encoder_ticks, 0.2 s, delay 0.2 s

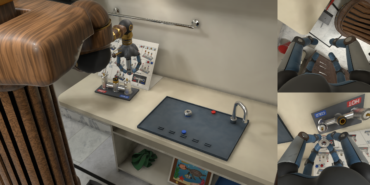R joints -51 63 73 69 -59 -94 -36, 782 -6 158, 0 0 -100, 92 40 0, 32, tips 0 -24 179, 26 0 178, 0 27 178, -26 0 178. L joints 76 77 -96 142 77 -97 140, 437 300 275, 0 0 -100, -26 -96 0, 60, tips 0 40 179, 39 0 179, 0 -40 179, -40 0 179. Torso joints 409. Base. Camera -692 -786 1067, 75 37 -54, 40 -91 -6
1471,2766,2883,2829,1379,978,1633,32,0,-24,179,26,0,178,0,27,178,-26,0,178,2915,2922,958,3662,2923,945,3643,60,0,40,179,39,0,179,0,-40,179,-40,0,179,409,0,0,2048

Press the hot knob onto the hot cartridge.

1428,2794,2878,2742,1362,1004,1793,18,0,1,164,-8,1,157,-1,-8,156,7,-1,157,2915,2921,957,3662,2921,945,3644,60,0,40,179,40,0,179,0,-40,179,-40,0,179,410,0,0,2048
